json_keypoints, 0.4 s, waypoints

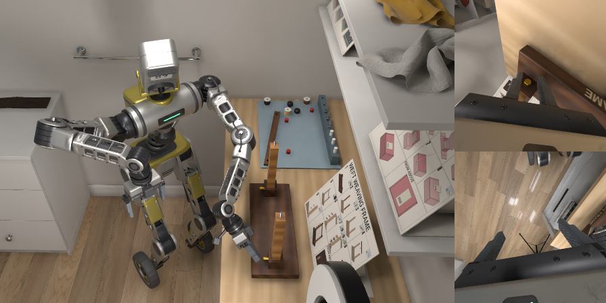R 376 -275 288, 0 0 -100, 0 100 0, 110. L 640 -12 62, 67 19 -72, -68 54 -50, 31. Base. Camera 1310 -662 1437, -58 45 -68, 61 79 0
{"right": {"points": [375.7, -275.1, 408.2, 375.7, -340.2, 288.2, 375.9, -210.2, 288.2]}, "left": {"points": [559.5, -34.2, 148.3, 622.8, 2.1, 49.7, 657.7, -25.8, 75.2]}, "base": [0.0, 0.0, 0.000]}

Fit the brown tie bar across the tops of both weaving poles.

{"right": {"points": [375.6, -275.0, 408.4, 375.7, -340.1, 288.5, 375.8, -210.1, 288.4]}, "left": {"points": [496.7, -20.4, 178.2, 560.1, 15.9, 79.6, 595.0, -11.9, 105.2]}, "base": [0.2, 0.0, 0.000]}
